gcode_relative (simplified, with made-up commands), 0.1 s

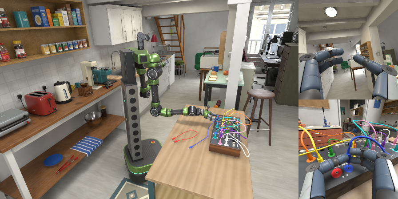R 503 -615 105, 38 -92 -8, -92 -39 10, 2, tips 0 -8 126, 12 11 130, -12 11 131. L 497 474 450, 69 52 51, 69 -69 -22, 21, tips 0 20 130, 12 -18 131, -12 -18 131. Base. Camera -446 -1693 877, 28 88 -39, 95 -32 -5

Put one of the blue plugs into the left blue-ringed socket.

T1 G91 G1 X-0.2 Y1.2 Z-2.0 A0.5 B0.1 C0.0 S0.0
T2 G91 G1 X0.0 Y0.0 Z0.0 A0.0 B0.0 C0.0 S20.8
